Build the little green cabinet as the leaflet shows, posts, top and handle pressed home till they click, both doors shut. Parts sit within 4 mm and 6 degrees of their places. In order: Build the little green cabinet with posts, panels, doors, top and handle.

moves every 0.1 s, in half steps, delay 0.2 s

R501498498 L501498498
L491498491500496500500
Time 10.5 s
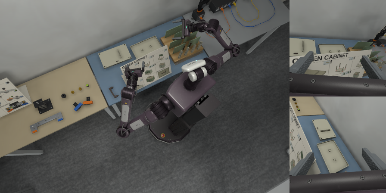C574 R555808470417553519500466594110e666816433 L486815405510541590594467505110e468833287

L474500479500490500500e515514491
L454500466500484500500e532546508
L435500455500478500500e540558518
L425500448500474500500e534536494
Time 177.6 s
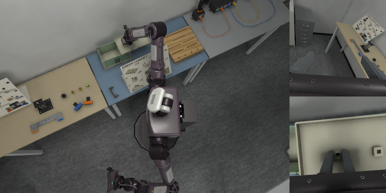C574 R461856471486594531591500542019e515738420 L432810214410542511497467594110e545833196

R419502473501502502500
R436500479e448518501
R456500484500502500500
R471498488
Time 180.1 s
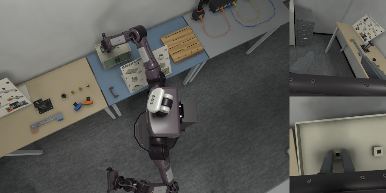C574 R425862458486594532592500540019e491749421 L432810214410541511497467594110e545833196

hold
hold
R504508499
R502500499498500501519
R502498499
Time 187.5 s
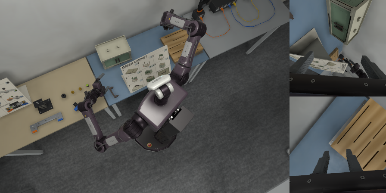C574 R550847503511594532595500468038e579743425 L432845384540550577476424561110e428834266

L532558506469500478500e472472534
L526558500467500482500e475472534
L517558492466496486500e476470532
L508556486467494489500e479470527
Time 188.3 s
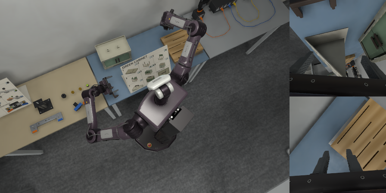C574 R550847503511594532595500468038e579743425 L442871385554568550458471586110e418821278

L482538475475490499500e488476519
L482532475479490499500e491480515
L483526478481492500500e493484515
L484522481486494500500e493484515
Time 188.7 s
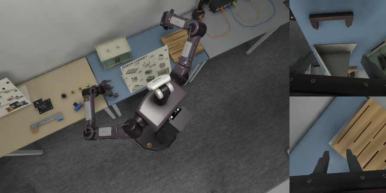C574 R550847503511594532595500468038e579743425 L438880380553575540451489586110e416816280

L487516483488494500500e494486510
L488512485490496501500e496490510
L493508489494498501500e497494508
L497502493497498501500
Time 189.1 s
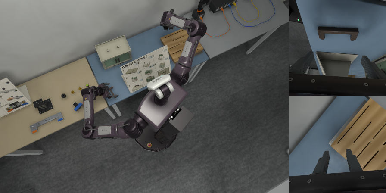C574 R550847503511594532595500468038e579743425 L435885376551579533446499584110e414813282

hold
hold
L504520500
L506540501
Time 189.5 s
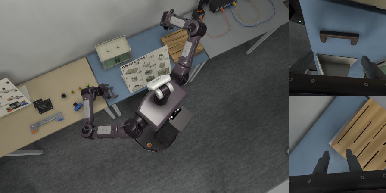C574 R550847503511594532595500468038e579743425 L434886376551580533445500584110e414813282

L504542500
L501536498
L501534498
L501532498
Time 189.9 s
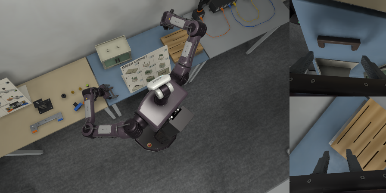C574 R550847503511594532595500468038e579743425 L435893376551580532446500584110e416816284

L499528497
L500522496
L502512497
hold
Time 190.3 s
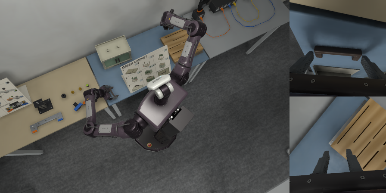C574 R550847503511594532595500468038e579743425 L435901376551580532446500584110e417819286

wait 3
L499498497
hold
L498498496
hold
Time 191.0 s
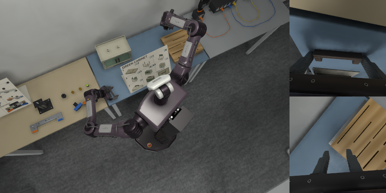C574 R550847503511594532595500468038e579743425 L435901376551580533446500584110e417819286

hold
L501498498
L501498498500500500480
hold
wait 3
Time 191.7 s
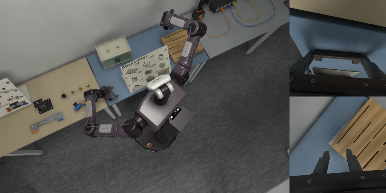C574 R550847503511594532595500468038e579743425 L435901376551580532446500584110e417819286

hold
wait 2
L501476498
L501450498
L499422497501508503500
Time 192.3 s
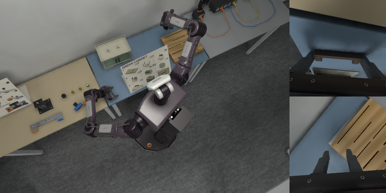C574 R550847503511594532595500468038e579743425 L435899376551580532445501584105e416818285

L502404497501516503500
L504400498500524504500e480442528
L503404499499532506500e479420546
L500408500497536508500e482406555
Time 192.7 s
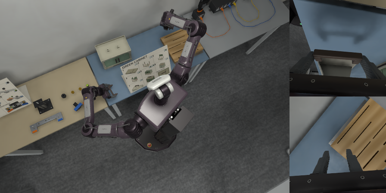C574 R550847503511594532595500468038e579743425 L435883376551581529452499588105e413809286

L500412500497536508500e489398556
L501414498497536508500e504400554
L502416501498536511500e510402556
L501428510499534513500e518410558
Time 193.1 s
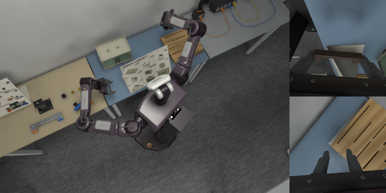C574 R550847503511594532595500468038e579743425 L435864377552584513477499597105e411788296

L500440519500532514500e529412563
L500454526502532515500e537420565
L500468535505530519500e541436563
L501482543507528523500e542452561
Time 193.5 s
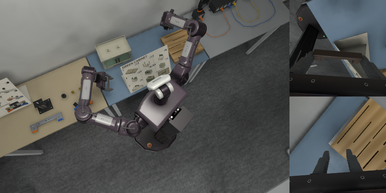C574 R550847503511594532595500468038e579743425 L435849380545589501503498600105e416769308

L500490549509528524500e542468561
L501496552510526525500e541478559
L501500555510524525500
L501498555510524525500
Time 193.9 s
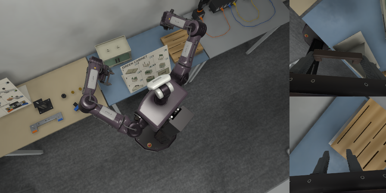C574 R550847503511594532595500468038e579743425 L435845391529596497525496597105e425760320

L501498555511526523500
L500498557511526523500
L500500557510524525500
L502500558513524525500
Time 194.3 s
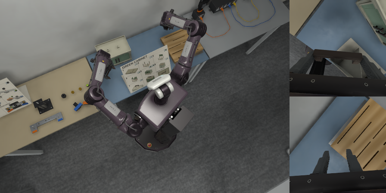C574 R550847503511594532595500468038e579743425 L435845405508600501546495588105e434758330

L502500558515524526500
L500500557516522524500
L499500558519522523500
L499502558521522523500
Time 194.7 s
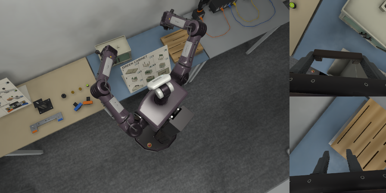C574 R550847503511594532595500468038e579743425 L435846419491599511562497578105e442757337

L500504557522520521500
L501506555525518520500
L501506555526518519500
L503504556526518519500
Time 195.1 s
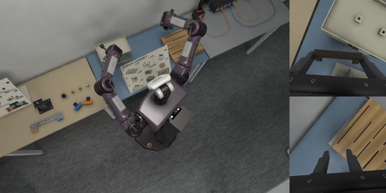C574 R550847503511594532595500468038e579743425 L435847433478593529574497567105e445758340

L501504555528518520500
L501504555528518520500e494532510
L501504555527518517500e489540510
L500504554527518517500e489542510
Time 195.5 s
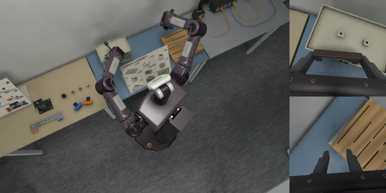C574 R550847503511594532595500468038e579743425 L435848444471583547582496557105e445762342

L502504550526516519500e492544509
L501502543523514516500e492546509
L504500535520512513500e493542507
L501500524515508509500e495534504
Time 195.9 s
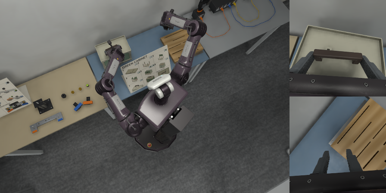C574 R550847503511594532595500468038e579742425 L435849457468568566589498545105e442771343

L502500513510506506500e496526502
L500498504
hold
hold
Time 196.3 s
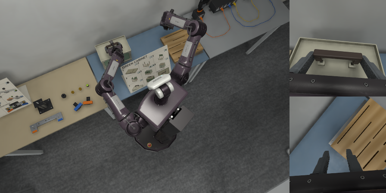C574 R550847503511594532595500468038e579743425 L436850462468560574592500540105e441775343

hold
hold
L499508497
L499520497e500528504
L500524496e496534502
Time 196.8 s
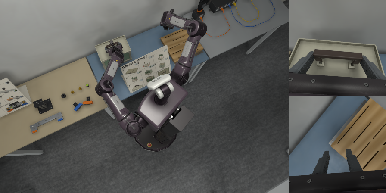C574 R550847503511594532595500468038e579743425 L436851462468560574592500539105e441776344

L499520494e497532505
L500512496e502518504
hold
hold
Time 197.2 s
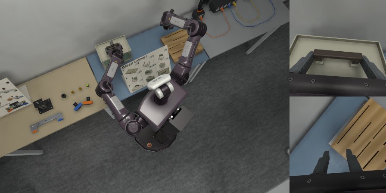C574 R550847503511594532595500468038e579742425 L436855462468560574592500540105e440781344

hold
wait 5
L501506494
L501514494
L500518496
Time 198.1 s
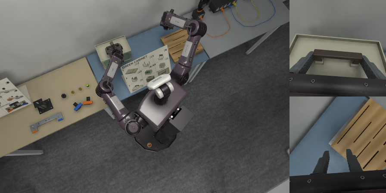C574 R550847503511594532595500468038e579742425 L436855462468559574592500540105e440781344

L500520496
L500522496
hold
hold
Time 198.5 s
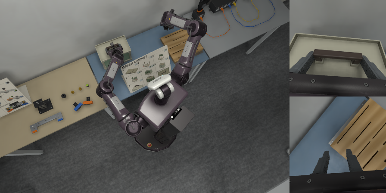C574 R551846503511594533595501468038e579742425 L436856462468558575592500540105e440782344

hold
L501508494
L501498494497502498510
L501496494
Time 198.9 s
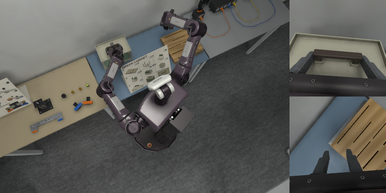C574 R551847503511594532595500468038e579743425 L436856462468558575592500540105e440782344

L501496494498500499500
hold
hold
hold
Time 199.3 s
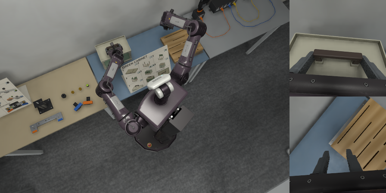C574 R550847503511594532595500468038e579742425 L436856462468559574592500540110e440781344

L500496496
L503484488
L508466476
L513444463
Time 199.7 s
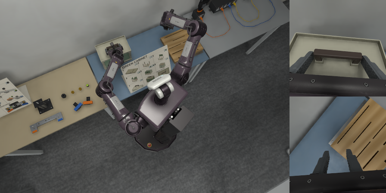C574 R550847503511594532595500468038e579742425 L436855461468560574592500540110e439780343

L518430455
L519426453
L518428455
L515438460
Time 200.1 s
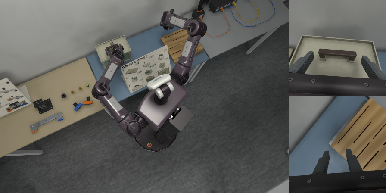C574 R550847503511594532595500468038e579742425 L439843454468559574592500540110e434770336

L513450468e497466482
L510464476
L506476483
L504488490
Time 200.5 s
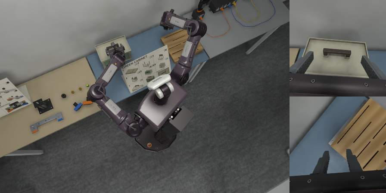C574 R550847503511594532595500468038e579742425 L442831447468559574592500539110e432762331

hold
hold
hold
hold
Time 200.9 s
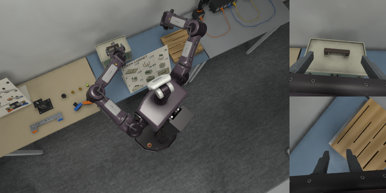C574 R550847503511594532595500468038e579742425 L443829445468560574592500540110e432761330

hold
hold
hold
hold
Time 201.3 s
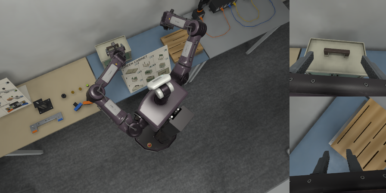C574 R550847503511594532595500468038e579742425 L443829445468560574592500540110e432761330

hold
hold
hold
hold
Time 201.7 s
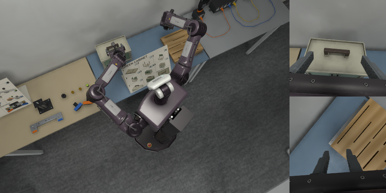C574 R550847503511594532595500468038e579742425 L443829445468560574592500540110e432761330

done
